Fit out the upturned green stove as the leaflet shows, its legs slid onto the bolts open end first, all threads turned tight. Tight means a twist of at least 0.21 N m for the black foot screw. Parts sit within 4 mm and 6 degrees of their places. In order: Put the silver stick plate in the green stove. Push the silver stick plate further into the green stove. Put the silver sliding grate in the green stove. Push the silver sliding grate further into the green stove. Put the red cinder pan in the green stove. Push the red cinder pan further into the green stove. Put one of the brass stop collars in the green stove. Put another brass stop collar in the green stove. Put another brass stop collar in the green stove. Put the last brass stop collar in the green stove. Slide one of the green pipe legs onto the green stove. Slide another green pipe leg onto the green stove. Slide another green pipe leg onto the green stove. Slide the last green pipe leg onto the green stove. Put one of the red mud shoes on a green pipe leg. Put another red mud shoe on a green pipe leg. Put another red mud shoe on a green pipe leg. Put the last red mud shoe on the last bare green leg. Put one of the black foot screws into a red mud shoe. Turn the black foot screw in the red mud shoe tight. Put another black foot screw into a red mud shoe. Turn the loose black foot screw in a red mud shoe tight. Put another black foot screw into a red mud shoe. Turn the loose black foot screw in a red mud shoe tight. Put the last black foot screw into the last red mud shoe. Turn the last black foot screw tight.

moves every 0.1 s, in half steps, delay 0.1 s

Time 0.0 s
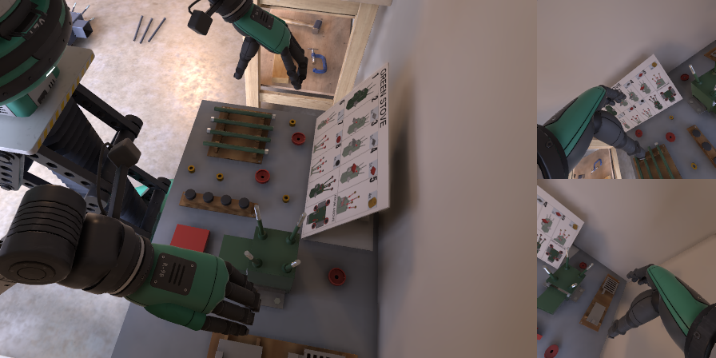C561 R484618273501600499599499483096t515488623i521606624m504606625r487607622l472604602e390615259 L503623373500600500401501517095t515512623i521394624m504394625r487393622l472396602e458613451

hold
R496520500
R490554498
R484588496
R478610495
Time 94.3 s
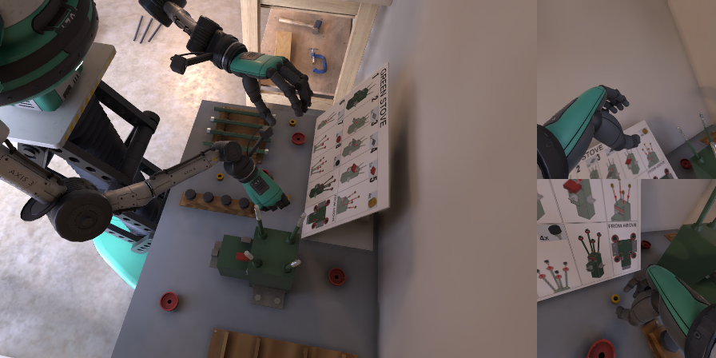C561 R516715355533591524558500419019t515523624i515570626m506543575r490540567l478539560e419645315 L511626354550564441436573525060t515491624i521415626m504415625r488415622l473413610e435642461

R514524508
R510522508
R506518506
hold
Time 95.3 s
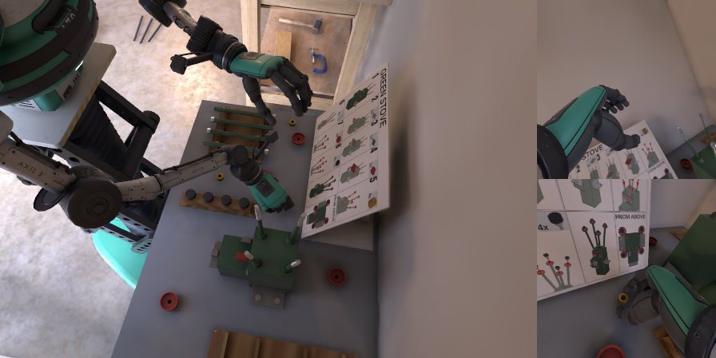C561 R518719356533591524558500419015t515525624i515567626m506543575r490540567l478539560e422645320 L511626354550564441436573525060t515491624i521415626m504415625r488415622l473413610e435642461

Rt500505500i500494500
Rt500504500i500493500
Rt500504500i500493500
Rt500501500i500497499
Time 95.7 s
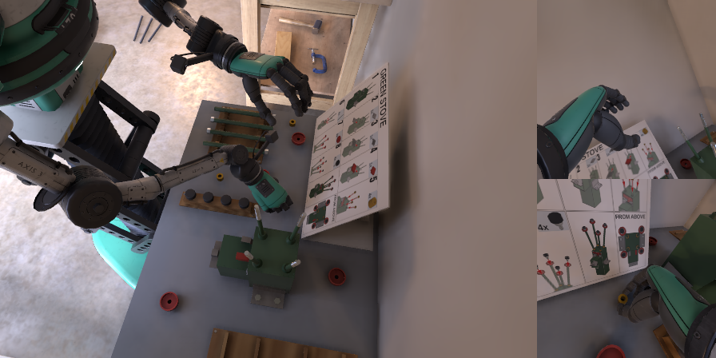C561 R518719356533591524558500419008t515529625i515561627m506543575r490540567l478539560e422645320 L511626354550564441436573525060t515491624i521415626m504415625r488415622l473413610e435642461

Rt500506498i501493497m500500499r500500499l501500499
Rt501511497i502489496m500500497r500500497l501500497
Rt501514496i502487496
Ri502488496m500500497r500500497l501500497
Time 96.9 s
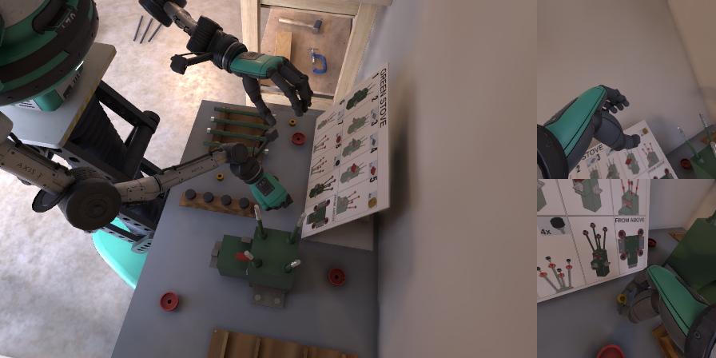C561 R518715356534591524558499419007t515530624i516560626m506544566r490541559l479540553e421645318 L511626354550564441436573525060t515491624i521415626m504415625r488415622l473413610e435642461

R471418481490500486500t501507499e468504443
R453412471485498478500t502508499i501492498
R437414462481496471500t502510498i501490497m500501499r500501499l500500499
R433414458479496467500t501511497i501489496m500501498r500501498l500501498
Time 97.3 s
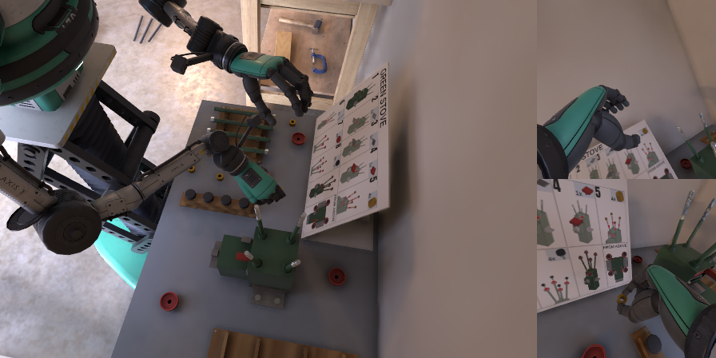C561 R507694348550586513558478421007t515530624i516560626m506544565r490542558l478541553e411646304 L511626354550564441436573525060t515491624i521415626m504415625r488415622l473413610e435642461

R433412458479498467500t501512497i502488496e444488432
R443408460489498470500t501513496i502487496e454478431
R459402459501498478500m500500499e460472433
R485396460522500491500e472466437
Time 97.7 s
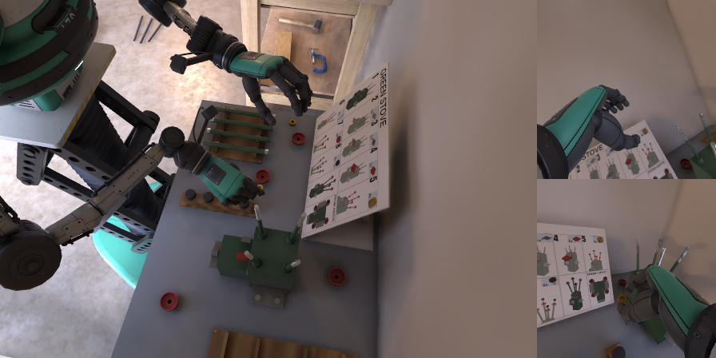C561 R497673340564576511554465423007t515531624i516560626m506545563r490543557l478542551e400642289 L511626354550564441436573525060t515491624i521415626m504415625r488415622l473413610e435642461

R509390464540500503500e490462440 L498504498
R531390465543498519500e521462453 L492530494
R549394467537498535500t501509498i502491497r500501499e553468472 L484560488
R563400468525498547500t501510497i502489496e592472499 L477584483
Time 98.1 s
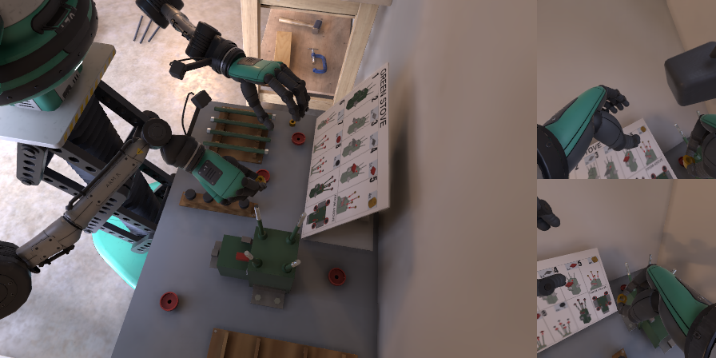C561 R502652334554578531556494417007t515531624i516560626m506545563r490543556l478542551e404634279 L509633353550564441436573525060t515491624i521415626m504415625r488415622l473413610e430644460

R569408470516496556500t501511497i502488496e621466521 L473600481
R571418462510492560500t501513496i502487495 L471608481
R569426452508490556500 L469604479502502500500
R556450434507486540500 L471592481
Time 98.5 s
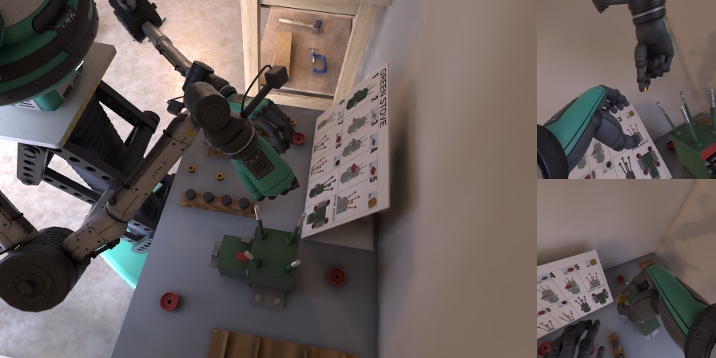C561 R516635325517590541555526421007t515530624i516559625m506545563r490543556l478542551e430624284 L503655348550564441437573526060t515491624i521415626m504415625r488415622l473413610e414650452

R540478417505482522500 L478572485
R519506407502482502500 L486540490
R505524408502482486500 L494512496
R497536412501484480500
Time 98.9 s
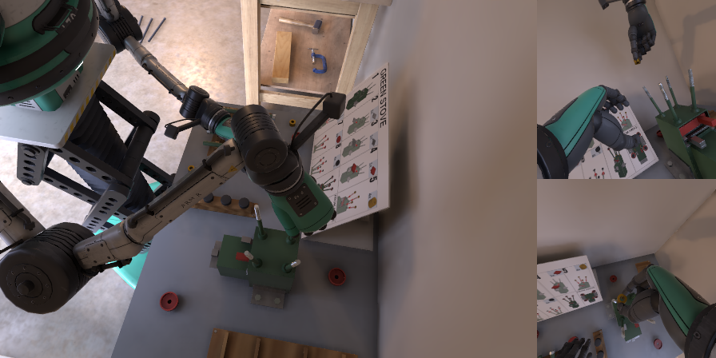C561 R521634307506589545564531430007t515530624i516559625m506545563r490543556l478542551e428620278 L500665346550564441437573526060t515491624i521415626m504415625r488415622l473413610e405652445

R494542418499484478500
R492548430499486478500
R492550442499488482500
R493548466500494488500
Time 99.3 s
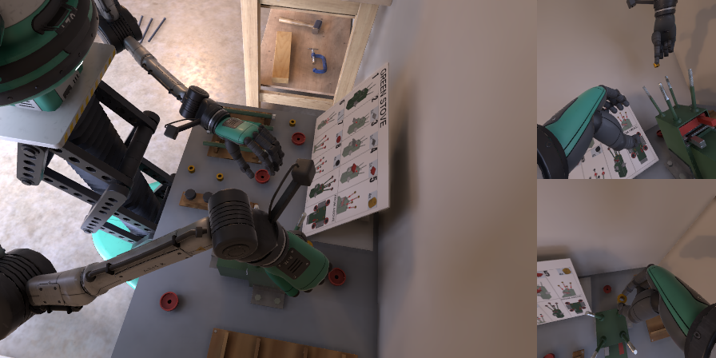C561 R520644291514588546576521438007t515530624i516559625m506545563r490543556l478542551e414622272 L500665346550564441437573526060t515491624i521415626m504415625r488415622l473413610e406652445

R494540488500498494500
R496524502e488502496
Rt502509498i501492498
Rt501506499i500495499r500499500
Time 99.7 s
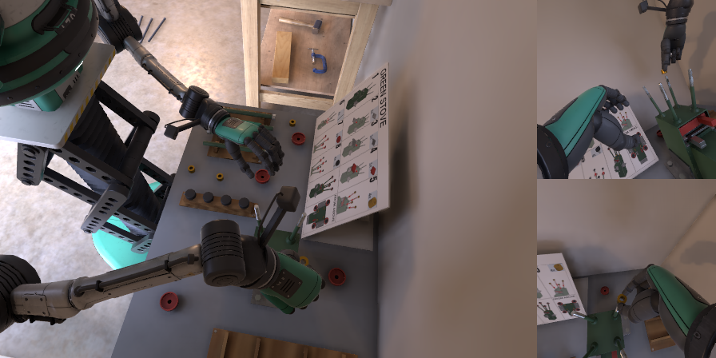C561 R520650290515588546577519439007t515530624i516559626m506545563r490543556l478542551e410623271 L500665346550564441437573526060t515491624i521415626m504415625r488415622l473413610e406652445

Rm500500501r500499501l501499501
Ri501493498m500499502r500499502
R498502500l500499502
R498504502
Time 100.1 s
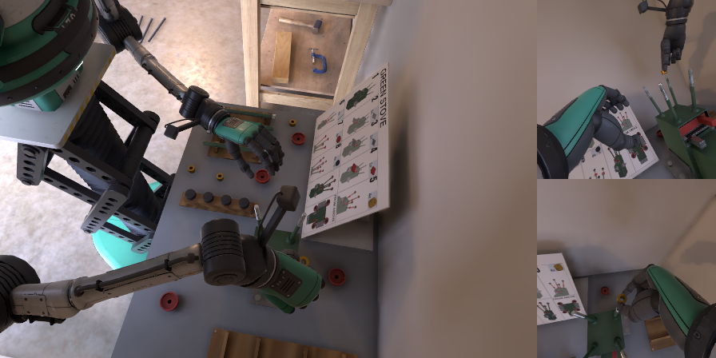C561 R520650290515588546577519439007t515530624i516560626m506544564r490542558l479541552e410623271 L500665346550564441437573526060t515491624i521415626m504415625r488415622l473413610e406652445

R498506504
R496508504
R496510502
R498510502
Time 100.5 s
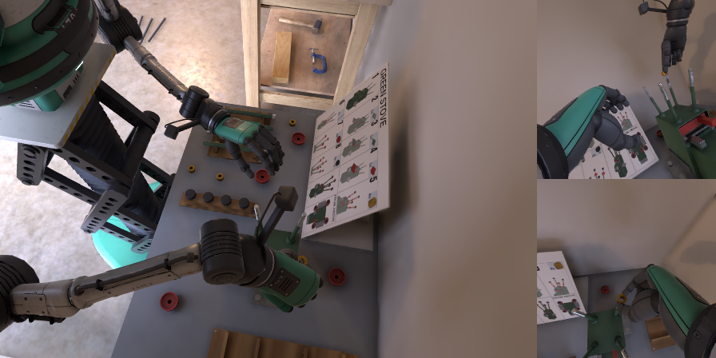C561 R519652290515588546577519439007t515530624i516560626m506544565r490542558l478541553e409624271 L500665346550564441437573526060t515491624i521415626m504415625r488415622l473413610e406652445

R500508502
R500506502
hold
R500502500t501507498m500500501l501500500 L500500500
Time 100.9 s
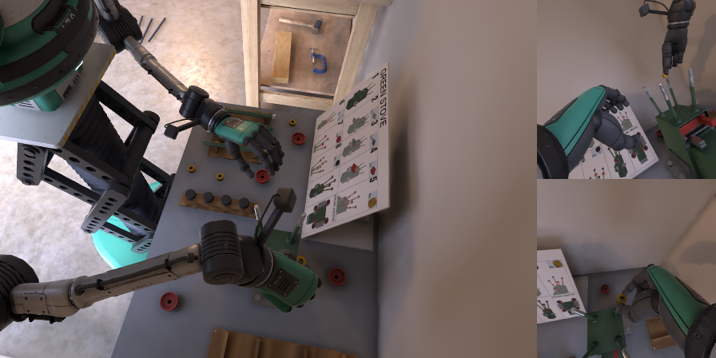C561 R519653291515588546577519439007t515530624i516560626m506544565r490542558l478541553e409624271 L500665346550564441437573526060t515491624i521415626m504415625r488415622l473413610e406652445

Ri501494498
Rr500500501
R500500500
R500506500
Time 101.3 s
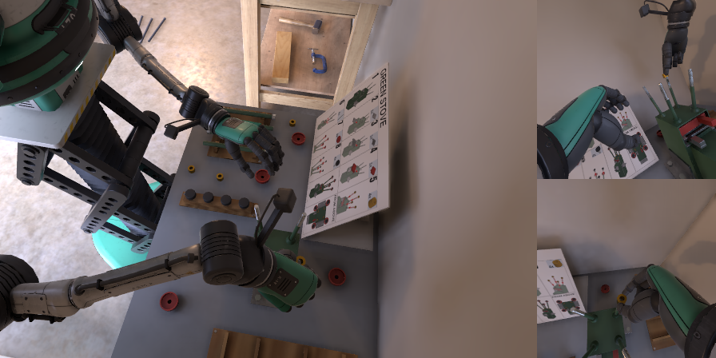C561 R519653291515588546577519439007t516530624i516560626m506544565r490542559l479541553e409624271 L500665346550564441437573526060t515491624i521415626m504415625r488415622l473413610e406652445

R498514502
R496526506
R496536508
R494548508
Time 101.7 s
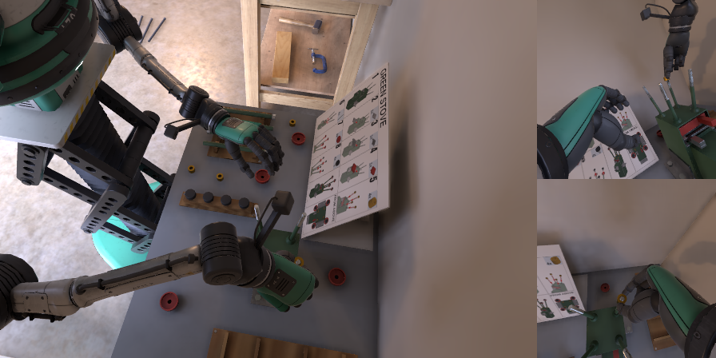C561 R518658292515588546577519439007t516530624i516560626m506544566r490542559l479541553e408626272 L500665346550564441437573526060t515491624i521415626m504415625r488415622l473413610e406652445

R492558510
R492562512
R494560510
R494552508
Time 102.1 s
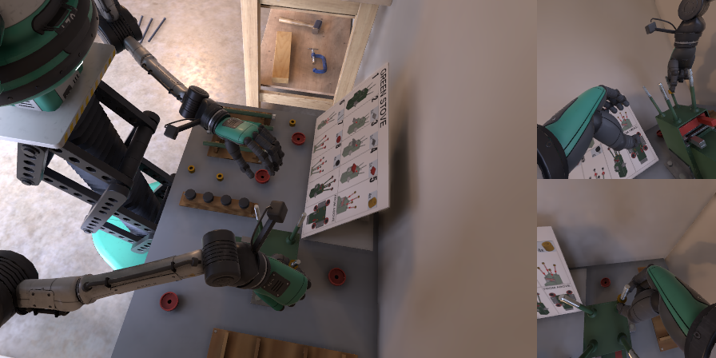C561 R517671294515588546577519439007t516530624i516560626m506544566r490542559l479541553e405630275 L500665346550564441437573526060t515491624i521415626m504415625r488415622l473413610e406652445

R494542508
R496528506
R498514504
hold
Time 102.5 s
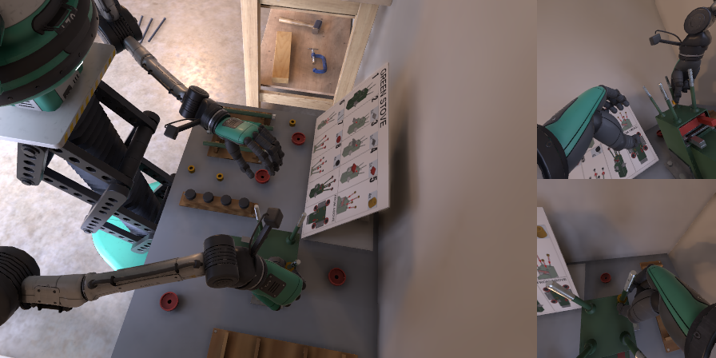C561 R516678295515588546577519439007t516530624i516560626m506544566r490542559l479541553e404632276 L500665346550564441437573526060t515491624i521415626m504415625r488415622l473413610e406652445

R500502500
R500500500
hold
Rt500505499i500496499
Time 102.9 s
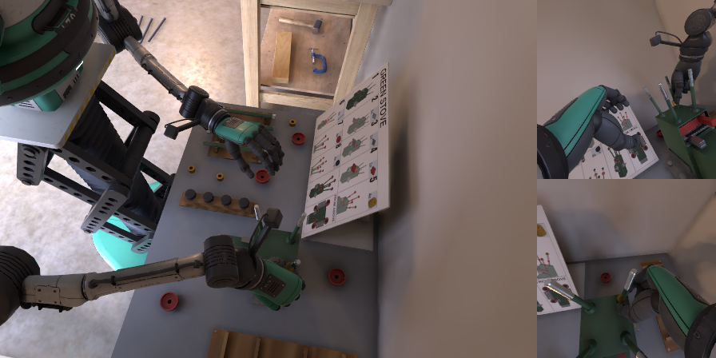C561 R516678295515588546577519439007t516530624i516560626m506544566r490542559l479541553e404632276 L500665346550564441437573526060t515491624i521415626m504415625r488415622l473413610e406652445

Rt500502500i500498500
Rt500499500i500501500
Rt500499500i500501500
Rt500498500i500502500
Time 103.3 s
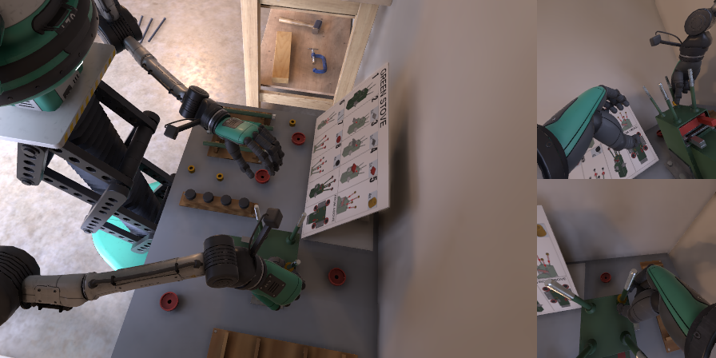C561 R516678295515588546577519439009t515529624i516562626m506544566r490542559l479541553e404632276 L500665346550564441437573526060t515491624i521415626m504415625r488415622l473413610e406652445

Rt501497500i500502500
Rt501494500i500507500m500500501r500500501l500500501
Rt500494500i500508500m500499505r500498503
Rt499497500r500498504l500499502
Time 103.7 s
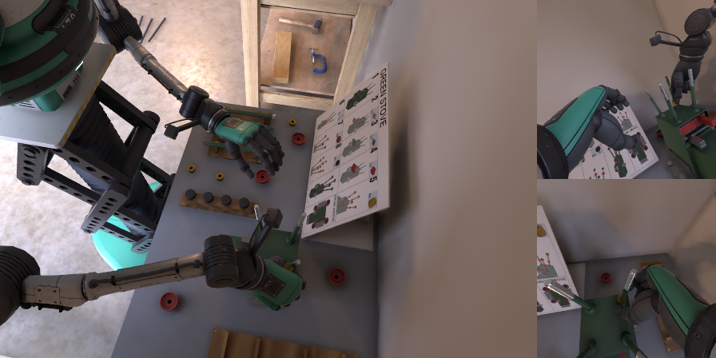C561 R516678295515588546577519439017t516523624i516568626m506544567r490542560l479541554e404632276 L500665346550564441437573526060t515491624i521415626m504415625r488415622l473413610e406652445

Rm500500505
Ri499501499m500501503r500499503l500500502
Rm500500502r500500502l500500502
Rm500500502r500500502
Rm500500502r500500502l500500502
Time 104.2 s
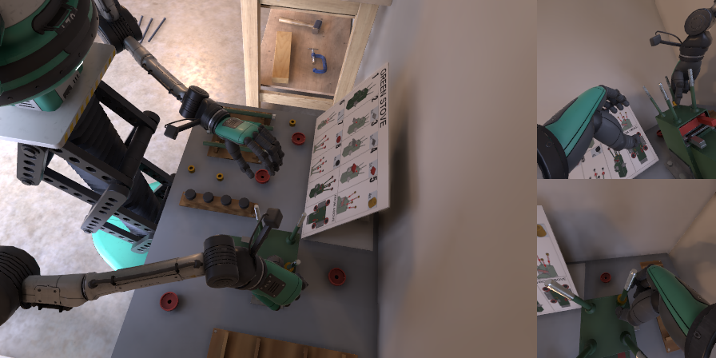C561 R516678295515588546577519439020t515523624i515571625m507543574r490540566l478540558e404632276 L500665346550564441437573526060t515491624i521415626m504415625r488415622l473413610e406652445

hold
Rl500500502
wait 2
Rl501499501 Lt500502500i500497500m500505498r500501500
Lt500509501i498490501m500522489r500516495l500506500
Lt500516500i496483500m501534472r501538478l504532494
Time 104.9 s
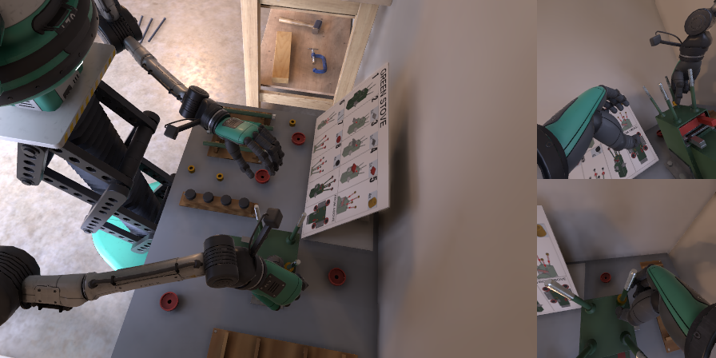C561 R516678295515588546577519439020t515523624i515571625m507543574r490540566l479539560e404632276 L500665346550564441437573526062t515496625i520408626m504430618r487426619l473418610e406652445

Lt500518499i495483498m502533458r502540459l506547473
Lt500513498m502519466r503526457l505538454
Lr502509471l502515459
Lm500502493l500501479
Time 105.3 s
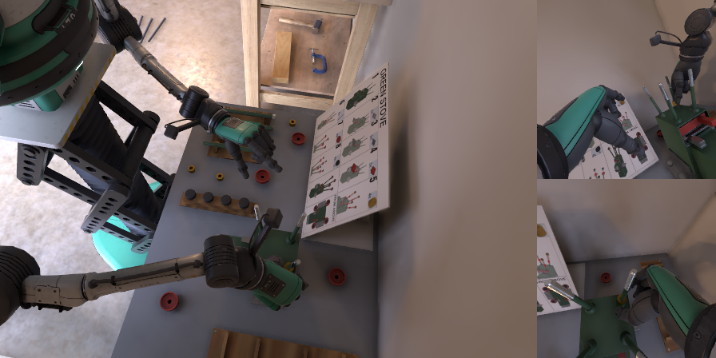C561 R516678295515588546577519439020t515523624i515571625m507543574r490540566l479539560e404632276 L500665346550564441437573526070t515512623i516395624m506457579r490460572l478462564e406652445

Lm500500495r500501494l501499494
Lm500500496r500499495l501499497
Re499516518
Re497536542 Lm500500499
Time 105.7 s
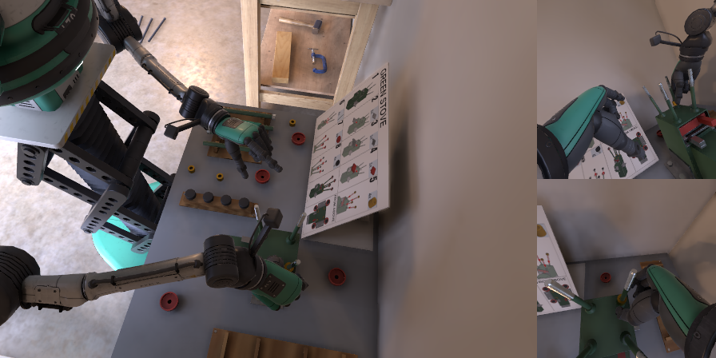C561 R516678295515588546577519439020t515523624i515571625m507543574r490540566l479539560e404633278 L500665346550564441437573526071t515512623i516395624m506457575r490460567l479461560e406652445

R500500502e498544556
R500500502500500500500e502542560
R500500500e504538564
Re508534566
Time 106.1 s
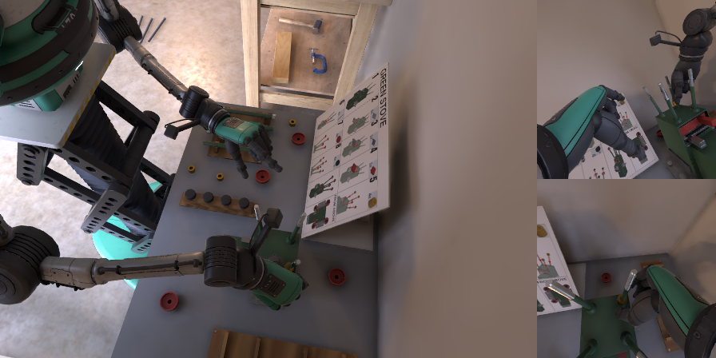C561 R516678295515587546577519439020t515523624i515571625m507543574r490540566l479539560e404642291 L500665346550564441437573526071t515512623i516395624m506457575r490460566l479461560e406652445

R500500500e512530568
Re510520554
hold
hold
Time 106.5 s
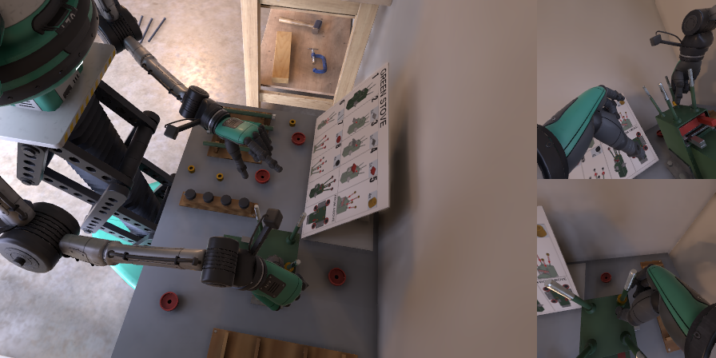C561 R516678295515587546577519439020t515523624i515571625m507543574r490540566l479539560e406646301 L500665346550564441437573526071t515512623i516395624m506457575r490460566l479461560e406652445

hold
R498484490 L509514530502498510500t500492501i499504501
R493468482 L522530563503496518500t500486501i499509501
R491456478 L531542591505494524500t500485501i500512501
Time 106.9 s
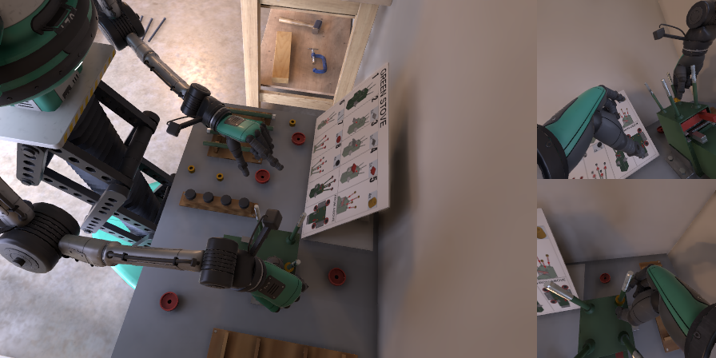C561 R515675293516587546577519439020t515523624i515571625m507543574r490540566l479539560e406646300 L502668352546568443432568526060t515505624i515401626m506457575r490460566l479461560e409650452

R489452474498500498500 L535550607507494530500t500487500i500508499
R481450467494492488500 L537550613507494530500t500487500e559452600
R469458463489484476500 L539550613507492530500t500486500i500506499e557444590
R459474465485476466500 L537552611507492532500t500487500i500511500
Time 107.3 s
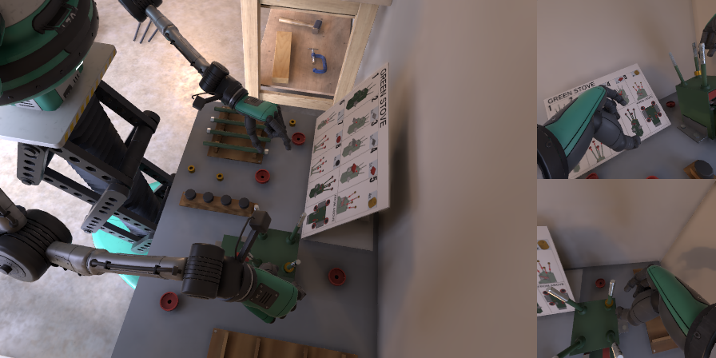C561 R511665286521588543581508442020t515523624i515571625m507543574r490540566l479539560e400645295 L510680377532579448417550525039t515488624i515411625m506457575r490460566l479461560e420641472

R455492469483472458500 L537552609507494532500t500490500i500513500
R453502473483468454500 L537552609507494530500t500493500i500512500
R453506473481468453500e410490493 L537552611507494530500t500499500i500507500
R455508473481468453500e422486492 L537552609507494530500t500499500i500505500
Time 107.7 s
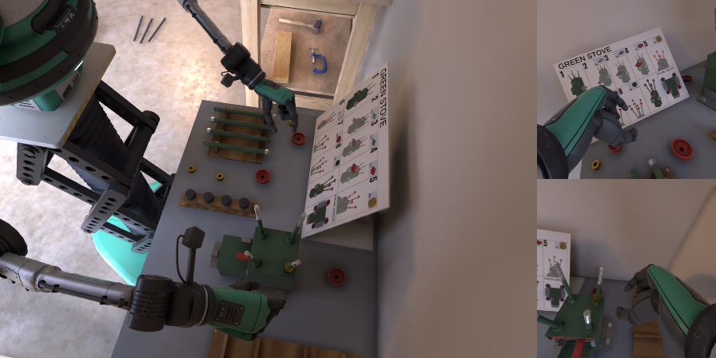C561 R501664279542583537589469467020t515523624i515571625m507543574r490540566l479539560e381644293 L518694404513588454406525522022t515478624i515426625m506457574r490460566l479461560e432626485

R457510473481470455500e440486496 L537550603507494530500t500502500i500501500
R465506477485478462500e462494505 L528540583505494524500t501491498i501510498m500500499r500500499l500500499
R475504483491486474500 L522526559504496516500t500499500i500501500m500499500l499500500
R482506487493488480500 L513522542504498514500t500491499i500508499m500500499l500500499
